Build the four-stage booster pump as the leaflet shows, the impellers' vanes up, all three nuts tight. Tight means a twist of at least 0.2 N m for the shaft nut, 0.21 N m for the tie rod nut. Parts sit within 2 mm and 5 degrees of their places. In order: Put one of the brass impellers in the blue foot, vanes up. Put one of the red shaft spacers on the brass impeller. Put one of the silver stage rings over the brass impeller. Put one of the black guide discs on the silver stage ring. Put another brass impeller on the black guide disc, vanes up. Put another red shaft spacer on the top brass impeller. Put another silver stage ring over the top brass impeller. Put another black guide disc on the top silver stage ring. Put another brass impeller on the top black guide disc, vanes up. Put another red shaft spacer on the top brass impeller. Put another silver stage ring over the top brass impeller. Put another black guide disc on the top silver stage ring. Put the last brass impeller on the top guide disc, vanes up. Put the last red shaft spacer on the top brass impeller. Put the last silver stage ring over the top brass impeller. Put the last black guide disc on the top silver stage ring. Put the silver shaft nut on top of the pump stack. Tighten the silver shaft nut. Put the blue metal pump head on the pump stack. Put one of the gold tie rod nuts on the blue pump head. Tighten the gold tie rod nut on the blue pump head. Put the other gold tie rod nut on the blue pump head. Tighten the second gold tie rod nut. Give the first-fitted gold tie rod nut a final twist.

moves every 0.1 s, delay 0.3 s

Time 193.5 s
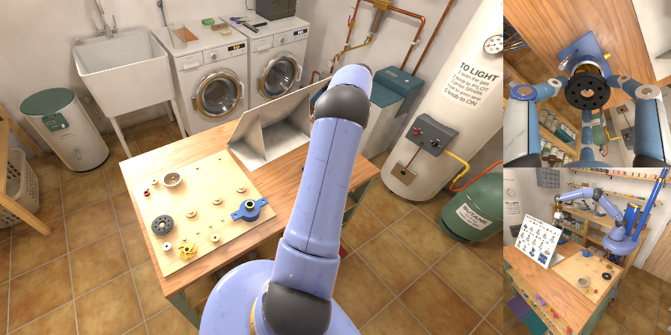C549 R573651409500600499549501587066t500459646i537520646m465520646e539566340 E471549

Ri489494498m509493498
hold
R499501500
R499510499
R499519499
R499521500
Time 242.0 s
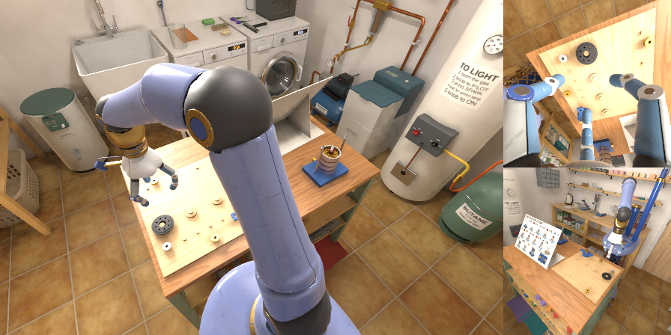C549 R430637349500600500530500595076t500454647i540523647m460523647e491542307 E471549

hold
hold
R500513501t500499500i501500500m499501500
R499527501
R499541502
R499548502
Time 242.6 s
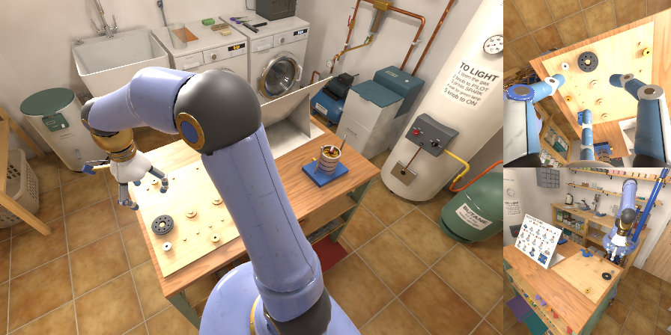C549 R427638348500600500530500596076t500454647i540523647m460523647e489543308 E471549

R499549502
R499545501
R500540500
R500536500
R500531500
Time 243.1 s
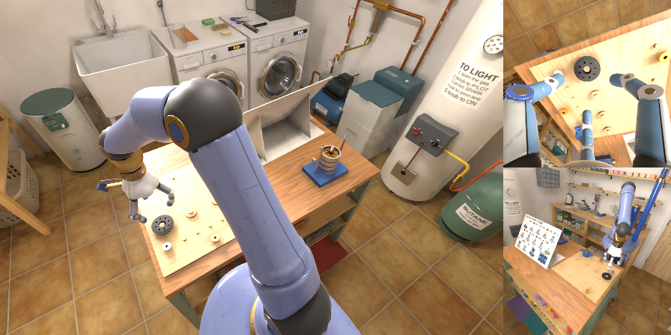C549 R426660349500600500529500596077t500453647i540523646m460523647e482550315 E471549

R501526500
R501515500
R500505500
hold
hold
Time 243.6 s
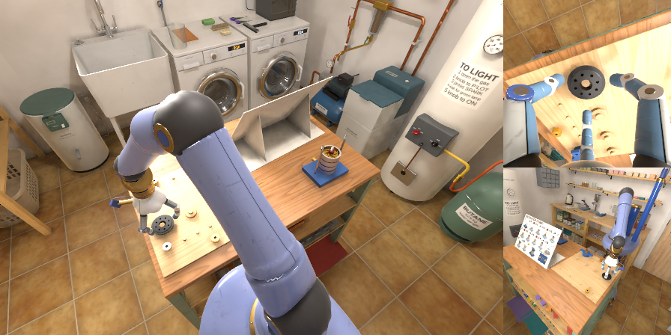C549 R427676349500600500529500596077t500453647i540523646m460523647e477556319 E471549

R500505500
R500511499
R500513499e497507506
R500510499
R501506500
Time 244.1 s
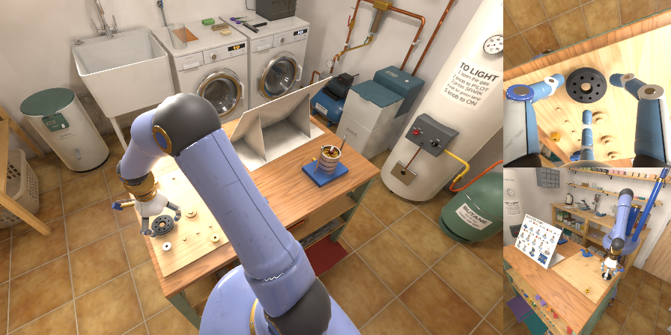C549 R426680349500600500529500596077t500453647i540523646m460523647e475558320 E471549

hold
R500500500
hold
Rt500503500i497499500m502498500
Rt500505500i496498500m504497500
Rt500505500i496498500
Rt500505500i496498500m505498500
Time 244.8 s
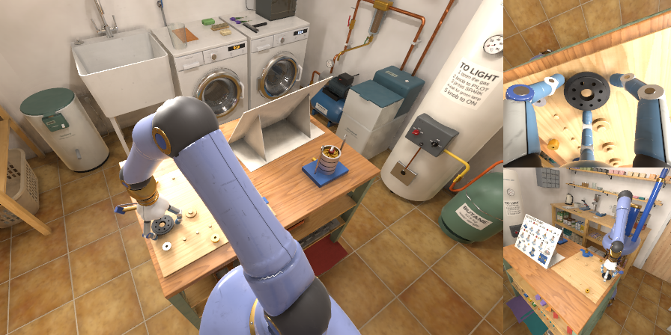C549 R426683349500600500529500596077t500453647i540523646m460523647e475560322 E471549

Rt500505500i496498500m505498500
Rt500500499i499500500m505498500
Rt500503499i496498499m504497499
Rt500507499i491495498m508495498
Rt500510498i487493497m511493497
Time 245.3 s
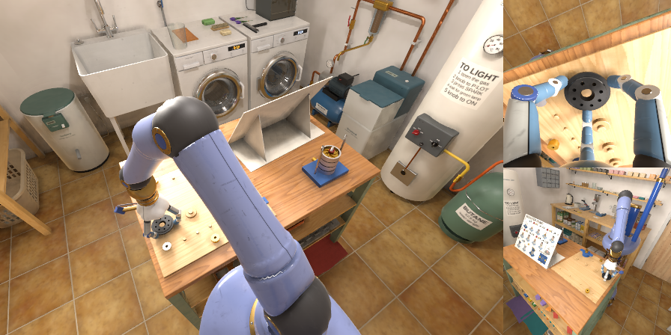C549 R426683349500600500529500596067t500459647i536521647m464521647e475560322 E471549

hold
R500498500i489493497
R500494500m511494497
R500488500
R501479500
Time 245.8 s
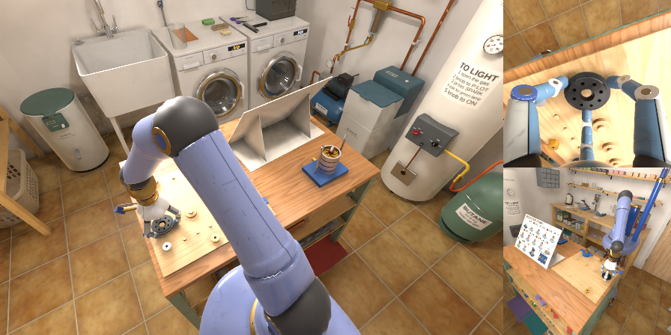C549 R426682349500600500529500596065t500460646i535521646m465520647e475560321 E471549

R503471501
R512464505500501499500
R523461510
R536468515500501500500
R545479519500502500500
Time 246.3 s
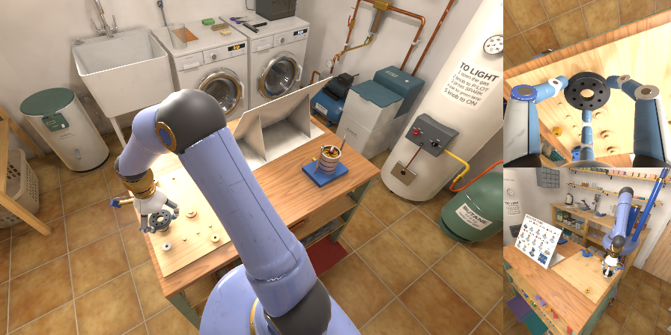C549 R428670350500600501530500595065t500460646i535520646m465520647e480553318 E471549

R549485521
R549487521499502499500
R549487521499502499500
R550487521500503500500
R550487521
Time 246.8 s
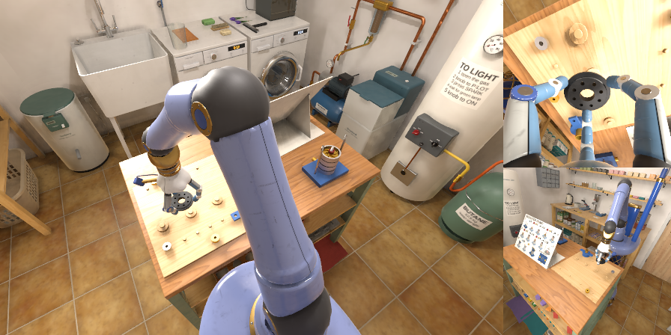C549 R451659359500600501532500595065t500460646i535520646m465520647e495544314 E471549

R550488521500502499500
R549488521500502499500e522497499
R549487521500502499500
R550487521500502499500
R549487521500502499500
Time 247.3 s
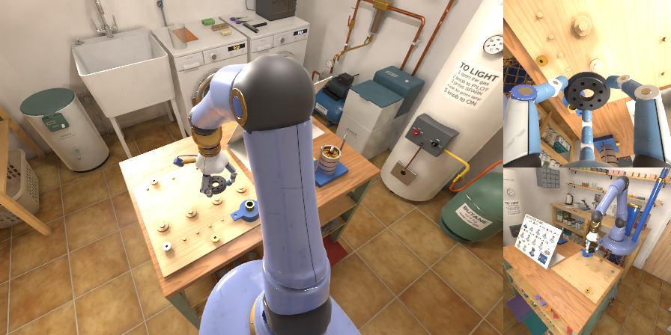C549 R477652370500600500536500593065t500460646i535520646m465520647e508540312 E471549

R549487521500502500500
R549487521500503500500
R550488521
R549488521500502499500
R549488521500502499500
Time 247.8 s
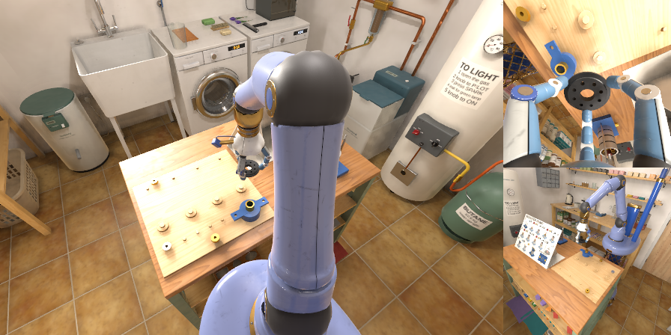C549 R503645381499600500540500592065t500460646i535520646m465520647e516540312 E471549

R549487521500502499500
R549487521500502500500
R549487521501502500500
R549488521501502499500
R549488521500502499500
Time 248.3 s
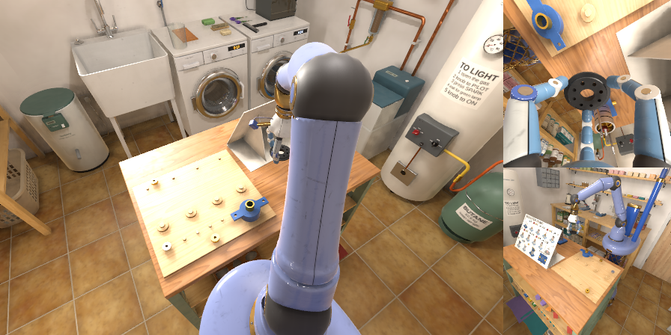C549 R528639391500600500543501590065t500460646i535520646m465520647e524543317 E471549

R549488521500502500500
R549487520501502500500e523517516
R549487520501502499500e524519517
R547488520501502499500
R539491517500502500500
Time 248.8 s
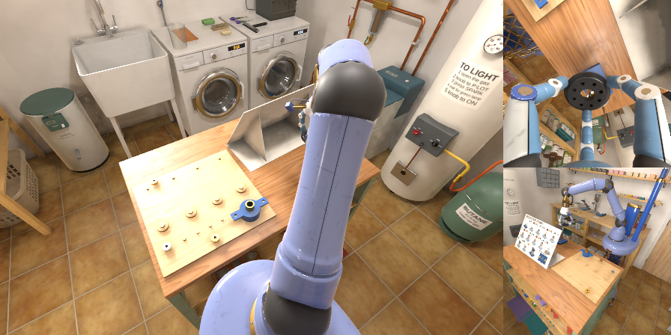C549 R554632402499600500546501589065t500460646i535520646m465520647e534550326 E471549

R528493511
R516496506501501499500
hold
hold
hold
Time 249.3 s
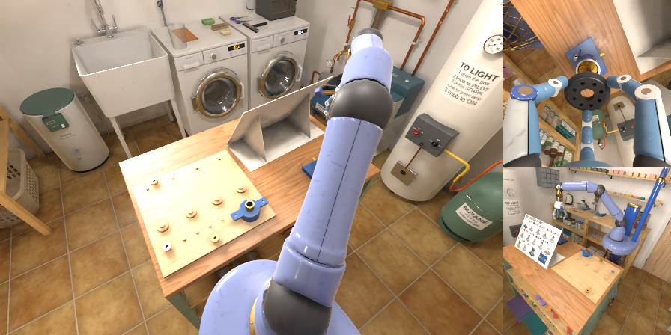C549 R572628409500600500549500587065t500460646i535520646m465520647e543560333 E471549

hold
hold
hold
R499499501
hold
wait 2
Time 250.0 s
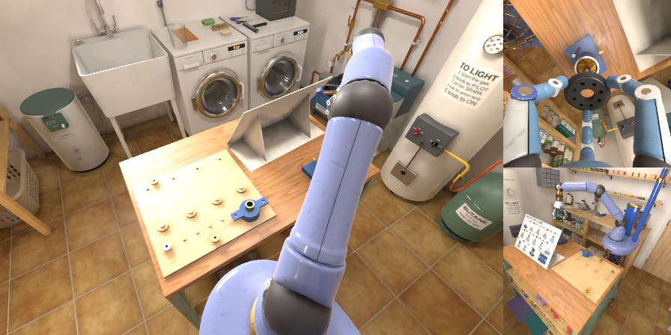C549 R572628410500600500549499587065t500460646i535520646m465520647e543560333 E471549

R502511499499500500500
R503523499
R504531500
R502533499500500501500
R501534499i489492497
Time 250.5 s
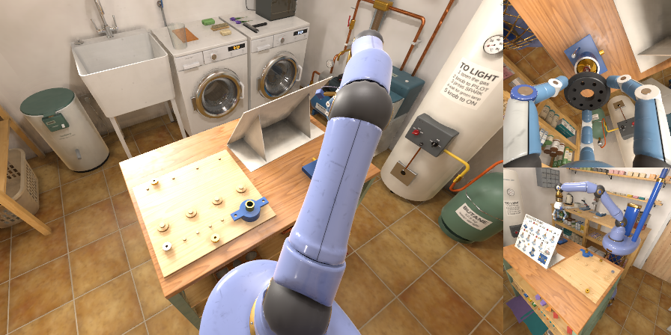C549 R573632410500600499549500587065t500460646i535520646m465520647e544561334 E471549

R500532500
R500526500
R500519500
R500514500
R500512500
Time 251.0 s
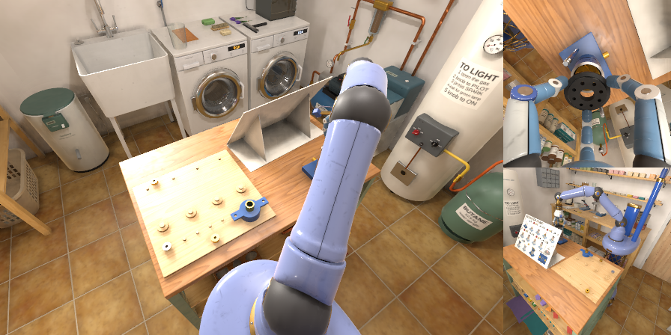C549 R573649409499600499549501587065t500460646i536520646m465520646e545565337 E471549

R500508500
hold
hold
hold
R500503500
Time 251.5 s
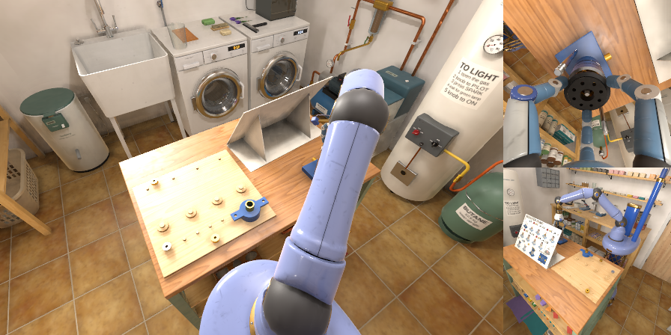C549 R573654409499600499549501587065t500460646i536520646m465520646e546566338 E471549

R500507500
R500508500
R500507500
R500506500501501499500
R500506500
R499504499500500500500
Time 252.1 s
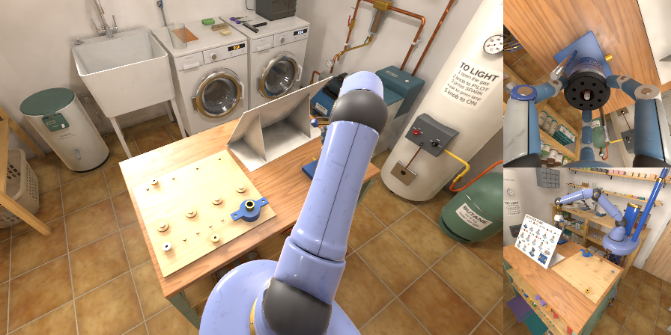C549 R573657409499600499549501587065t500460646i536520646m465520646e546567338 E471549

Ri489494497m510493497
hold
hold
Rt500504499i494497499m505497499
Rt500499500i500499500m501500500
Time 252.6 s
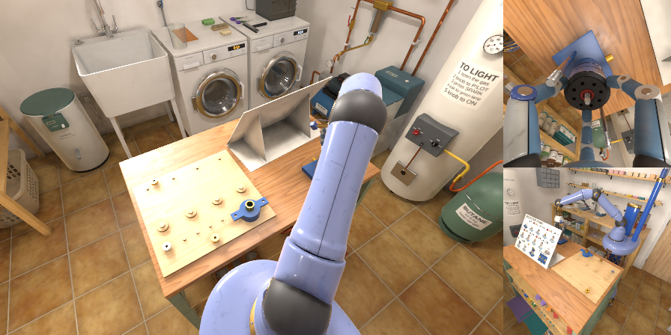C549 R573659409500600500549500587065t500460646i536520646m465519646e546567338 E471549

Ri501500500m500501500
Rt500499500i501501500m499501500
Rt500498500i502501500m498501500
Rt500497500i502501500m498501500
Rt500497500i503501500m497501500
Ri502501500m497502500
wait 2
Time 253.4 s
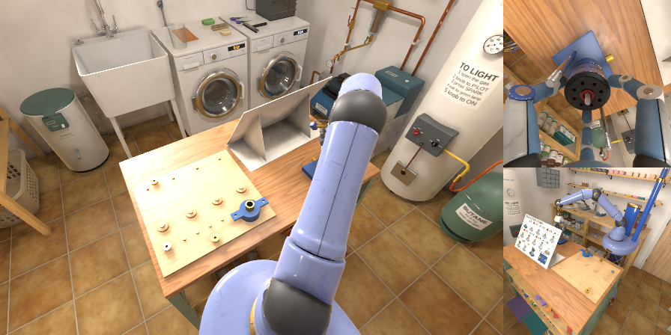C549 R573659409500600500549500587073t500455646i539522646m462522646e546567338 E471549

R500492500
R500478500
R500462500
R500451499
R492450495500498500500
R479458487499495500500
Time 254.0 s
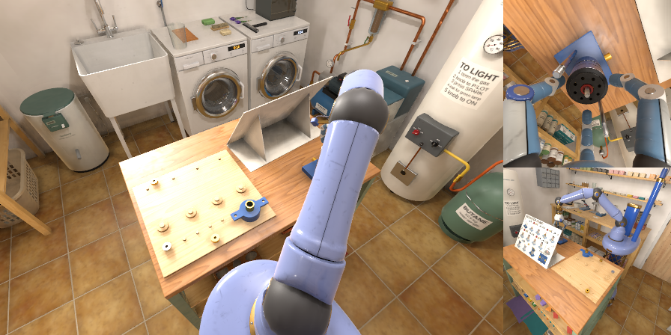C549 R573651409500600500549500587075t500455646i540522646m460523646e545565337 E471549

R465472480499493500500
R456488475499491500500
R451498472500489500500
R450501471500489500500
R450502471499489500500
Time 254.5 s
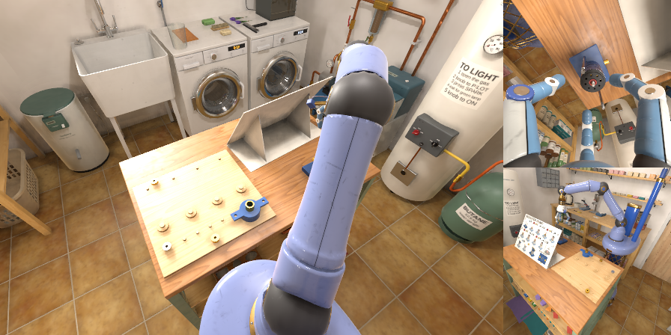C549 R563633404500600500543500590076t500455646i540522646m460523646e539554329 E471549

R450502471499489501500
R450502471499489501500
R450501470499489501500
R449502471499489500500
R450502471499490500500
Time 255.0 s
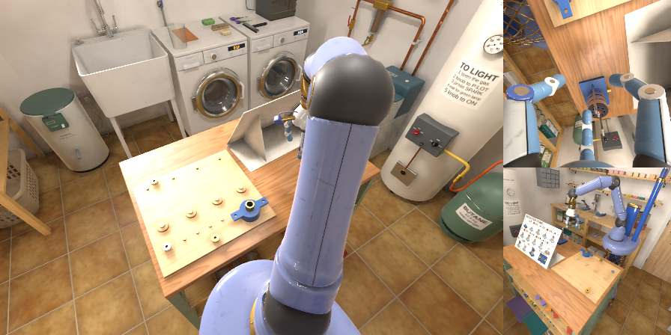C549 R534634387500600501522499598076t500455646i540522646m460523646e526540312 E471549

R450501471499489501500
R450501471499489501500
R450501471499489500500
R450502471499489500500
R450502471499489501500
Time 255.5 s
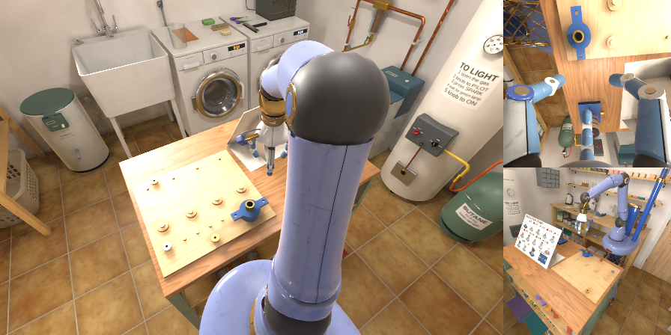C549 R508634372500600501502499600076t500455646i540522646m460523646e518535300 E471549

R451501471499490501500
R451501471500490501500
R450502472500489501500
R450502471499489501500
R450502471499489500500
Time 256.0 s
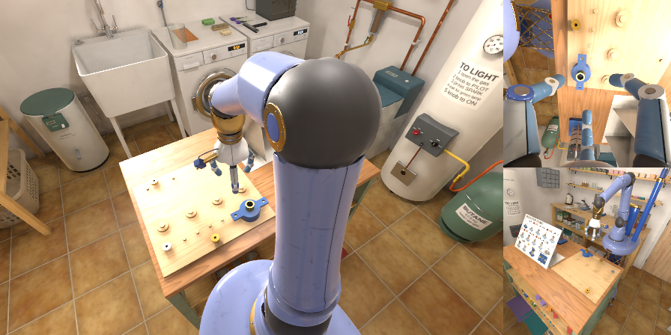C549 R482635357501600501483500599076t500455646i540522646m460523646e513533292 E471549

R450501471500489500500e492502506
R450501471500489501500
R451501472499489501500
R451501472499489501500
R456502474499491501500
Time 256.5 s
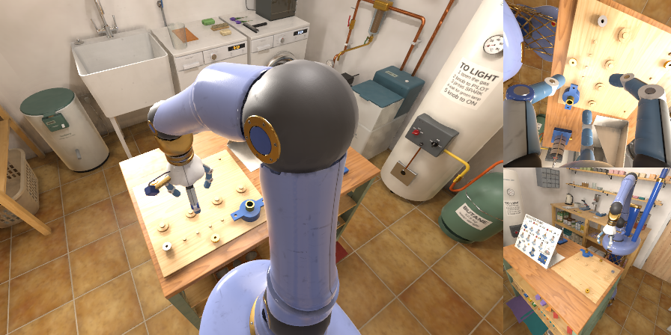C549 R456636342501600501464500593076t500455646i540522646m460523646e508534294 E471549

R465501479500493501500
R477501487500495501500
R489500494
hold
hold
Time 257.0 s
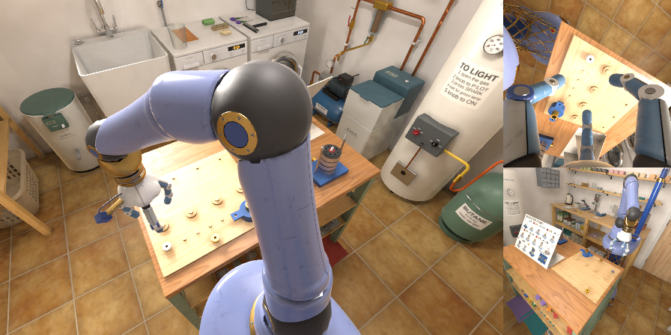C549 R435637330501600500450500587076t500455646i540522646m460523646e500536300 E471549

hold
hold
R500513501t500502500i497499500m502499500
R499528501t500508500i493497500m507496500
R499542502t500512500i490495500m510494500
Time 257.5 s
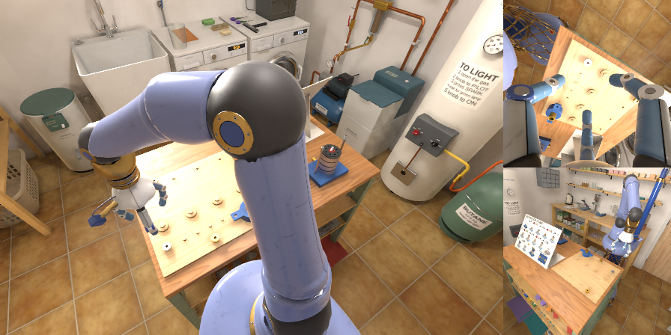C549 R435637330500600500450500586076t500455646i540522646m460523646e500537300 E471549

R499548502t500512500i490495500m510494500
R499549501t500511500i490494500m510494500
R499546500i491494500m510495500
R500542500t500504500i497498500m504498500
R500537500t500503500i496498500m504498500
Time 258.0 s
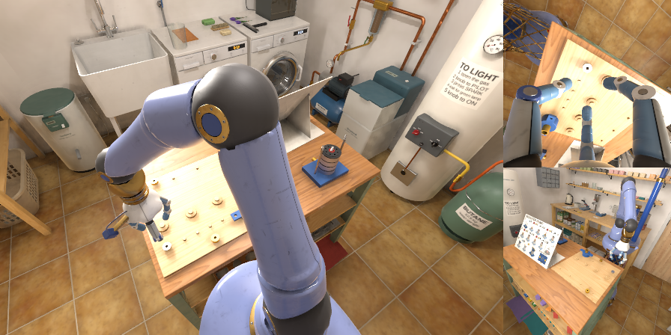C549 R434658330501600500450501586048t500469646i528516646m471516646e492543310 E471549

R500531501i497499499m503498499e486515513
R500526500t500505498i493496497m507496497e489513511
R501515500t500500501i501500500m501500500
R500505500t500502500i498499500m503498500
Rt500499501i502501502m498501502
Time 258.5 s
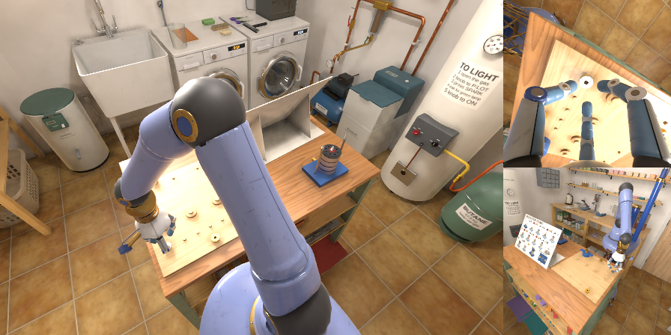C549 R434676330500600500449501586032t500475646i521512645m480512645e484551317 E471549

Rm498501501
R501501500
R501506499
R501511498
R500512498
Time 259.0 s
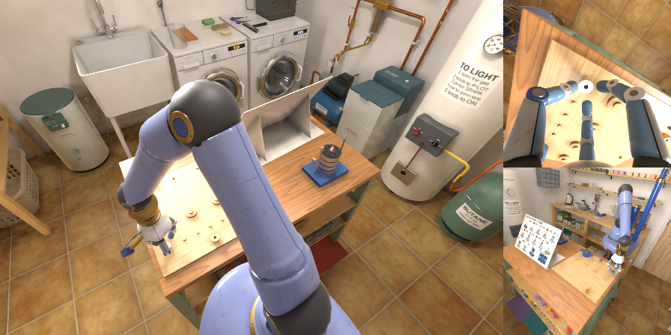C549 R434678330500600500449500586033t500476646i522512646m479512647e483551318 E471549

R500510499
R500506500
hold
hold
hold
